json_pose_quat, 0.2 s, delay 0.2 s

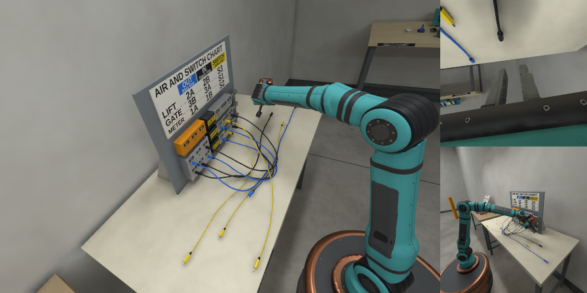R 599 -638 131, 5 -75 -66, 100 7 0, 22. Camera 409 413 756, 34 -68 -65, -93 -34 -13
{"arm": {"position": [0.599, -0.638, 0.131], "rotation": [0.302, 0.621, 0.666, -0.281], "gripper": 0.022}}

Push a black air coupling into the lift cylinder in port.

{"arm": {"position": [0.586, -0.669, 0.074], "rotation": [0.273, 0.682, 0.602, -0.313]}}
